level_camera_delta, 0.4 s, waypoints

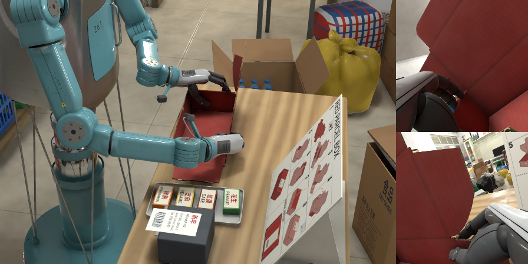R 90 972 1438, 9 42 90, 100 0 -10, 0, tips 16 39 123, 21 50 125, 2 49 124. L 51 963 1642, 57 81 13, -81 58 -9, 56, tips 15 -16 125, 22 -94 125, 3 -80 126. Base. Camera 1020, 0 55 83, 100 0 0

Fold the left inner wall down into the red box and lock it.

R501501500t502534481i498475486m503488493 L501501500500500500481t500500500i499517501m500502500
